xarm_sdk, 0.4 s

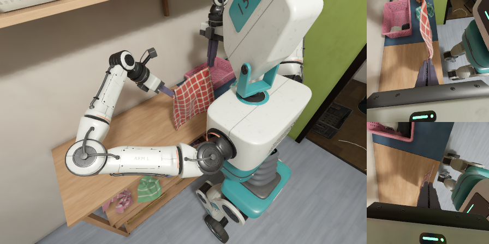R 366 -127 358, 0 14 -99, -100 -5 -1, 2. L 383 115 316, -1 -58 -82, -100 2 0, 2. Base. Camera -118 419 773, 54 -38 -75, -66 -75 -9
right.set_servo_cartesian([366.2, -126.7, 357.7, -179.6, 8.2, -87.3])
right.set_gripper_position(12)
left.set_servo_cartesian([383.3, 114.9, 316.5, -179.7, -35.4, -91.3])
left.set_gripper_position(12)
base.move(0.0, 0.0, 0.0)

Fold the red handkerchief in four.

right.set_servo_cartesian([356.7, -127.4, 341.7, -179.9, 13.8, -93.9])
right.set_gripper_position(0)
left.set_servo_cartesian([372.4, 124.1, 340.6, -180.2, -28.2, -93.7])
left.set_gripper_position(1)
